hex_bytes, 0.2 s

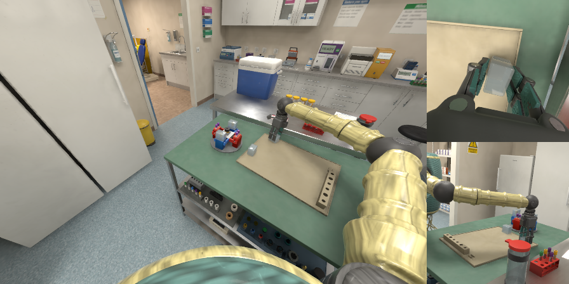R 426 600 785, 1 100 -1, 81 0 58, 46. Base. Head -12 40. Camera 648, 0 64 77, 100 0 0

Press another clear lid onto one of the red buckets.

8097FF7FE800800800C86800800800800800
